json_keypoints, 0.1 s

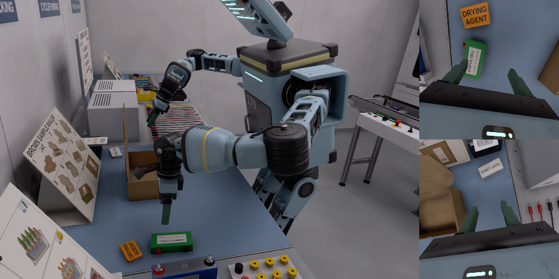R 504 -254 164, 48 0 -88, 0 -100 0, 50. L 498 317 99, 9 1 -100, -6 -100 -1, 89. Base. Camera 571 1033 647, -25 -88 -40, -97 24 5
{"right": {"points": [446.7, -253.6, 269.1, 504.1, -218.6, 163.7, 504.0, -288.9, 163.7]}, "left": {"points": [487.8, 315.7, 218.7, 495.1, 262.1, 98.5, 501.4, 371.1, 99.8]}, "base": [0.0, 0.0, 0.000]}

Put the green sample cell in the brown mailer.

{"right": {"points": [444.0, -262.3, 267.1, 501.2, -227.3, 161.5, 501.0, -297.6, 161.6]}, "left": {"points": [486.9, 353.3, 203.8, 484.8, 299.2, 82.9, 492.4, 411.2, 84.7]}, "base": [0.3, 0.1, 0.000]}
